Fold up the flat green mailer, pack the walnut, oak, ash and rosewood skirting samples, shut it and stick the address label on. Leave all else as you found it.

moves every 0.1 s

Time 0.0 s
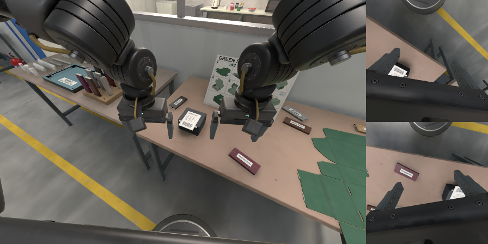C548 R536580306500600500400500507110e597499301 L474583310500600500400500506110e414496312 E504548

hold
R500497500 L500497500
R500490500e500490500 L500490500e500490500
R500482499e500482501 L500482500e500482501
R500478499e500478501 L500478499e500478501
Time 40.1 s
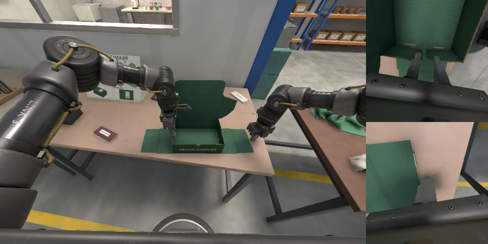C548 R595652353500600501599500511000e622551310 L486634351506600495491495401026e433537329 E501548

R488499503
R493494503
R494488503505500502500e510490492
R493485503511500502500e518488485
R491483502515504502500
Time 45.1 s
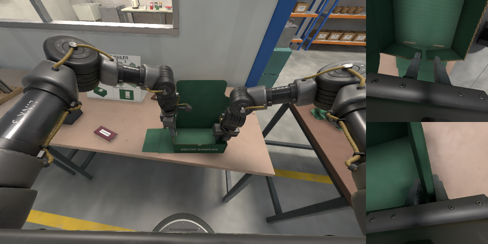C548 R547646350498598520600501501026e600547323 L486634351507600494491495401028e433537329 E501548

R504499502499500498490
R502500503499500498490
R502502504500500498490
R501502505503499498490
R501501506506500498500
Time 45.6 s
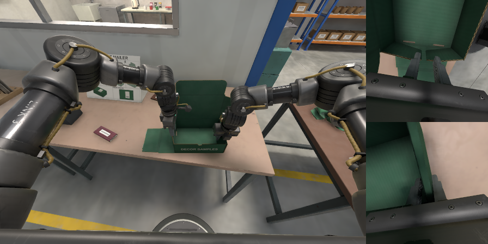C548 R548645350498598519600502500022e600547323 L486634352507600494491495401028e433537329 E501548

R500500505
R500501505503500499490
R499501504
R499501504501500499500
hold
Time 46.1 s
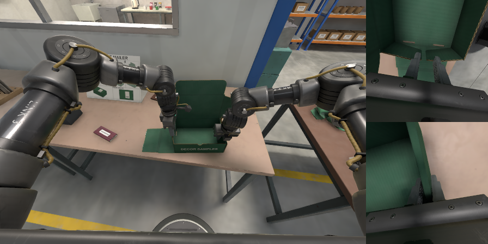C548 R548645350499597524600501500018e600547322 L486634352506600494491495401028e433537329 E501548

R498501504500500499510
R497502503498500499506
R495503502495500499518
R492502501
R491498500499500499518
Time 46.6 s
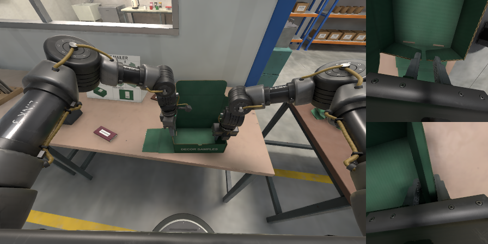C548 R547645350500598519600500500030e597547323 L486634351507600494491494401028e433537329 E501548

R491493502502500500500
R495491503503500500494
R498500503500500500500
R500510502497500501490
R501513501497500501500
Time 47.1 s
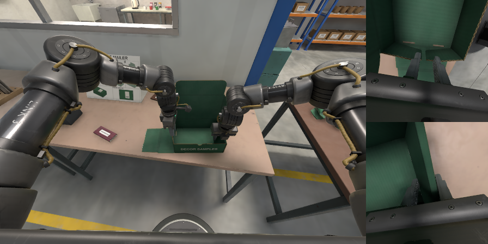C548 R546645350501598520600499500036e596546324 L486634352506600494491495401027e432537329 E501548

R500510501498500501493
R503507501
R504503502500500500493
R506500502
R504498502500500500492
